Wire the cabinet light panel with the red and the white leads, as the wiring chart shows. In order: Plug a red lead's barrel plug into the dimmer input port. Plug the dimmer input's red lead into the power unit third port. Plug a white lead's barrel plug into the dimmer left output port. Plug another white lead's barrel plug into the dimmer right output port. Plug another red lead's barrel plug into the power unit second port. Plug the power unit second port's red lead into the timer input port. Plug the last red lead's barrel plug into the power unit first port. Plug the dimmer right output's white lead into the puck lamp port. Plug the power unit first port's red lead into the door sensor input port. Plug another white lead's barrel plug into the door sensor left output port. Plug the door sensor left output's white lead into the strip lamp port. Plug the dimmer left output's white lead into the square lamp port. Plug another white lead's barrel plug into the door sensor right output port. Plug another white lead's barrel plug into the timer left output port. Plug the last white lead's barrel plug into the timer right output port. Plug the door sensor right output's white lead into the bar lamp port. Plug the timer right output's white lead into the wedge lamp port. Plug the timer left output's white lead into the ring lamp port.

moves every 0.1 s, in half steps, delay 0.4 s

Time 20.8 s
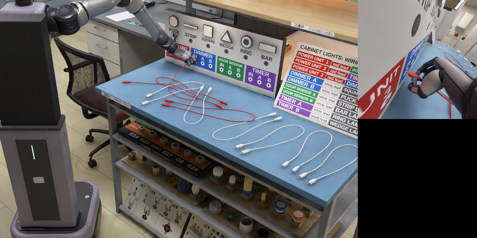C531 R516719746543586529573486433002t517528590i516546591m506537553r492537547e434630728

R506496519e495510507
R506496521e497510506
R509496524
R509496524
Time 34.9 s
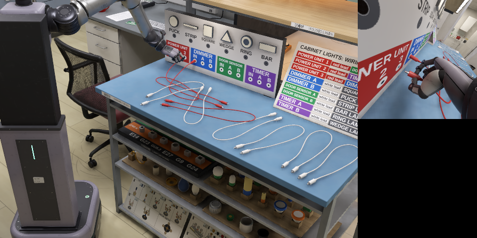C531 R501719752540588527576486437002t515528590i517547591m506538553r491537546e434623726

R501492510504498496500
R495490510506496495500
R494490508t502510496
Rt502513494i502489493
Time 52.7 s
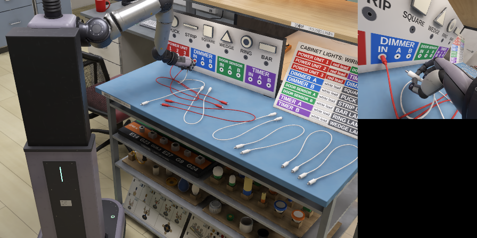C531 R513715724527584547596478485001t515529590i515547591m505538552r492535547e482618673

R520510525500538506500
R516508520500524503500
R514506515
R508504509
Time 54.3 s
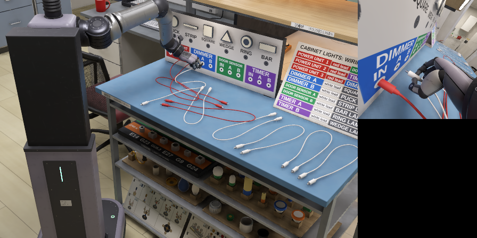C531 R522719733538588527577486438001t515529590i515547591m505538552r492535547e477629687

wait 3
R505498512
R510498523499502501500
R514498527
R513498523
R509496516501500499500
R507496510503498497500
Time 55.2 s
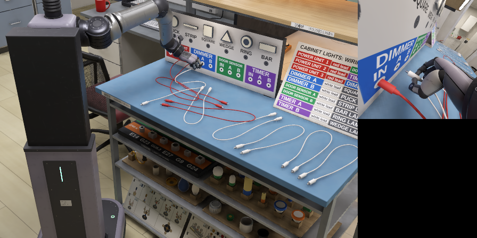C531 R522719734538588527577486438001t515529590i515547592m505538552r492535547e476629687

R504496507506498495500
R501496507506498495500
hold
hold
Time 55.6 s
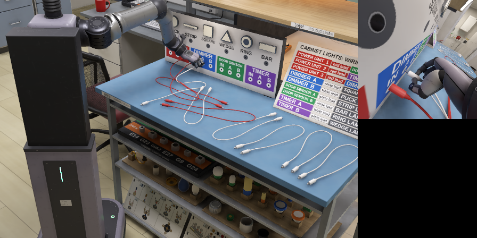C531 R525719738538589526576486437001t515529590i515547592m505538552r492535547e475632690

hold
hold
hold
R501498504504500496500
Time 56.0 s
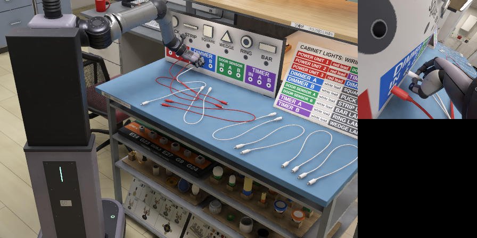C531 R526719738540587529576486437001t515529590i515547592m505538552r492535547e475632690

R501498507509498492500
R502498511512498489500
R505498514513498491500
R505498517
R506496519
R508496523503498497500
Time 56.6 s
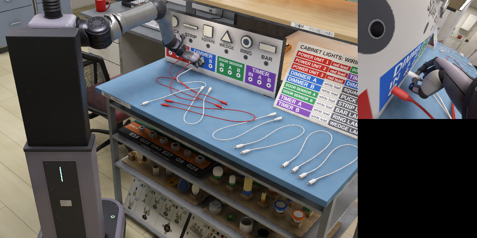C531 R526719739541586531576486437001t514529590i515547592m505538552r492535547e475632690

R509496524
R509498524
R505498520t505521487i505478484r499501500
R501496516
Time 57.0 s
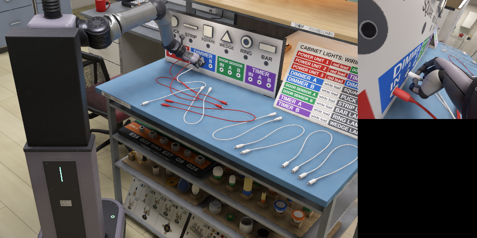C531 R526719739544582535576486436001t513529590i515548592m505538552r492536547e474633691

R500498511
R497498506
R494498503
R494498500
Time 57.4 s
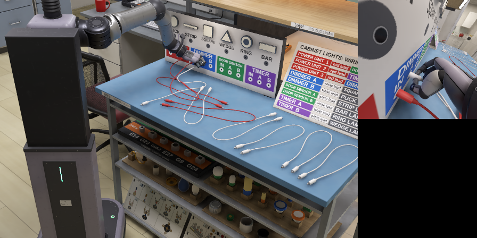C531 R527719741545582535576486436001t512530590i515548592m505538552r492536547e474634691

R494498500
hold
hold
Rt504519488i505480485
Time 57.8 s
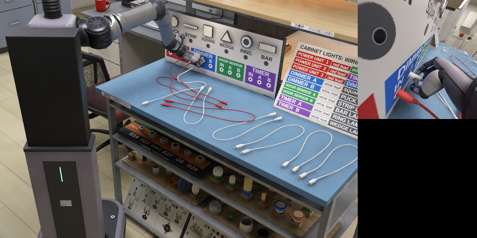C531 R527718741545582536576486436001t512530590i515548593m505538552r491536547e474633691

Rt502509495i502490494
Rt500499500i500500501
Rt500498500i500502500
Rt500497500i500503500
Rt500496500i500503499
Rt500493500i499508499m500499503r500499503
Rt501495500i499507498m500500505r500499504
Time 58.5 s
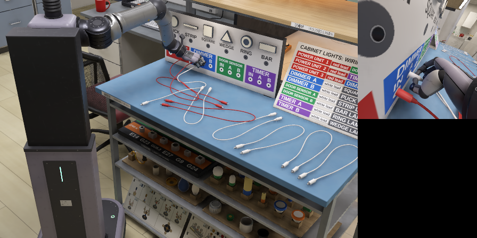C531 R527718740545582536576486437002t513530590i515549593m505538552r491536547e474633691

Ri499505499m500500505r500499505
Rt501497501i500500499m500500505r500499505
Rm500500504
R492488491t501497501m500499504r501499503
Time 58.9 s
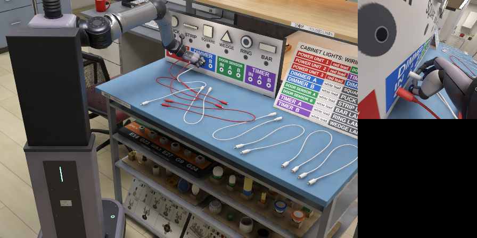C531 R527719741545582536576486437008t513525590i515554593m505538553r491536547e474633691

R485474478m500499503r501499502
R482460454497496497500
R487452430498490491500
R495460412495480480500t500501500
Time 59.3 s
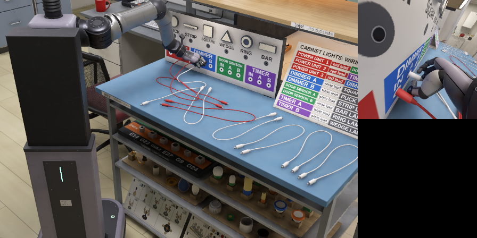C531 R527718741545582536576486437012t514523590i514558591m505537559r491535553e474632691

R503476402491470467500
R511494394493460469500
R519508388494452481500
R521518390495454510500
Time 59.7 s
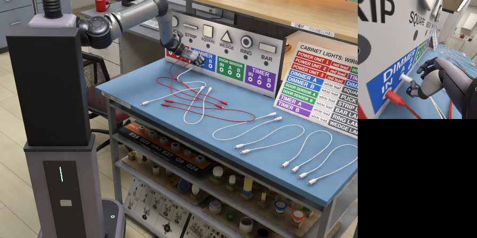C531 R525713735545581536577485439014t515521591i514557591m505536562r492534555e477626685

R518524399493460534500
R512526413490470548500
R506528427488476549500
R496530436488482541500e500478476
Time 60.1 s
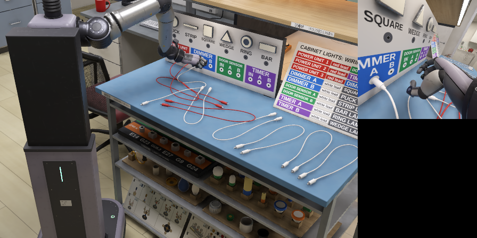C531 R527711719549575543585470456013t515522591i514557591m505536562r492534555e480620677

R490530444490484528500e500492489
R485526454494490517500e500502500
R486520467e501506504
R491510481497498503500
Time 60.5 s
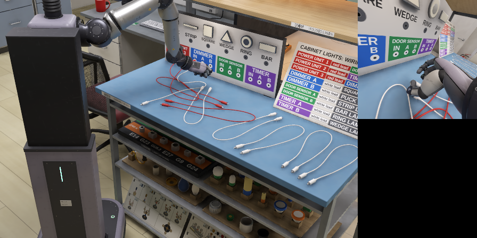C531 R529715704523585548596488476013t515522591i514557591m505536562r492534555e481613668

R493504493
hold
hold
hold
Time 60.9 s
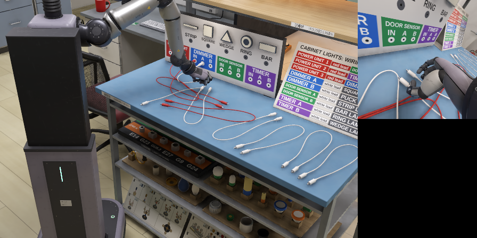C531 R527720696508589545598500482013t515522591i514557591m505536562r492534555e481612667

R500508508
R501520518
R502536526
R502546528
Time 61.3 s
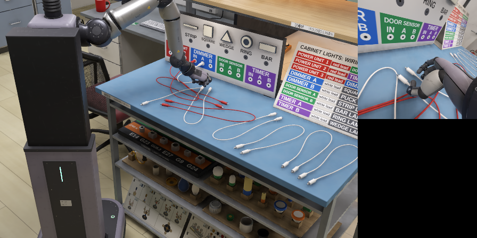C531 R526721695508589545599500483013t515522591i514557591m505536562r492534555e481612668

R502546523
R499540514
R498530507
R497518503t500504500i500496501
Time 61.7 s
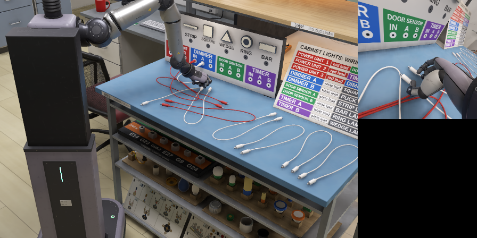C531 R526725698508589545599500483013t515522591i514557591m505536562r492534555e482615669

R499510501t500505500
Ri501495500
Ri501494500
hold
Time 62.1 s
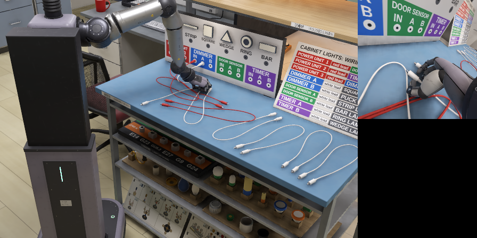C531 R527732700508589544599500483013t515522591i514557591m505536562r492534555e485622669

Rt500501500i501495500
Rt500499500i500499500
Rt500506497i501492496m500500499r500500499
Rt501514492i503486490m500500497r500500498
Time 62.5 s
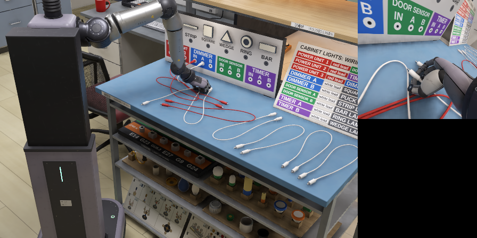C531 R527732700508589545599500483005t515526591i515551592m505536562r492534555e485624669

Rt502520488i504481486
R499496501t502515492i503486491m500500497r500500497
R501488504t502511495i502489494m500500497
R505478509t502508497i502491496r500500498
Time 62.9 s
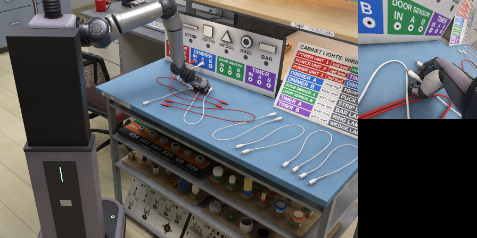C531 R527733700508589545599500483003t515527590i515548591m505536562r492534555e485624669

R511460520m500500497r500500498
R514444530502504496500t501509496i500490495r500500498
R517432542504510483500
R514428550506518468500i496492495m500500498r500500498
